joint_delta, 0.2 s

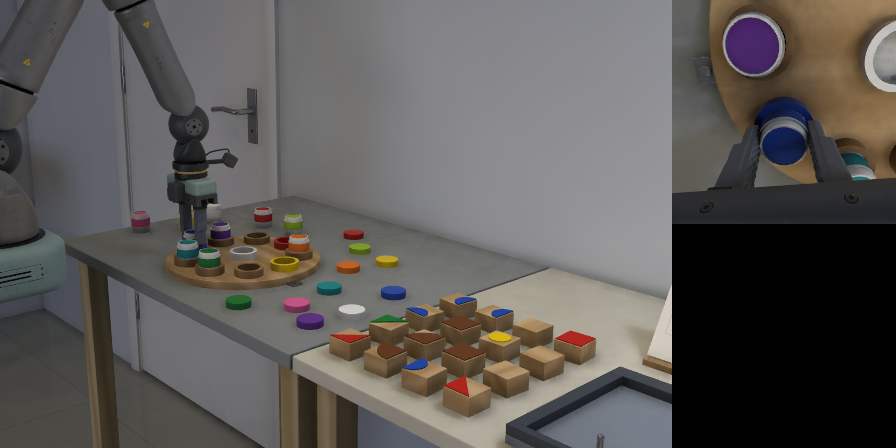R joints 9 24 -4 133 4 23 -16, 397 -76 47, 0 0 -100, 0 -100 0, 39. Torso joints 526. Camera -478 -1511 522, 63 73 -26, 75 -66 0

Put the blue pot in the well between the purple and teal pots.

R500500500500500500500519
